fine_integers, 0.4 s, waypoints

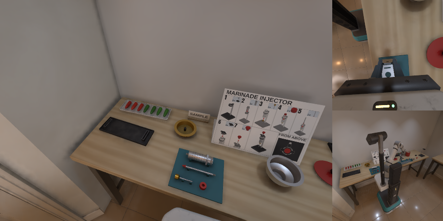R 272 -463 100, 2 23 -97, 100 -9 0, 28. Base. Head 16 43. Camera 3 172 693, 70 20 -68, 27 -96 0
27238,-46302,9967,-21930,-20005,-2596,2769,0,0,0,2738,7495

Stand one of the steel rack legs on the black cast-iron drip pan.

31913,-32194,17300,-23445,-18714,-1608,0,15,0,1,2737,7495
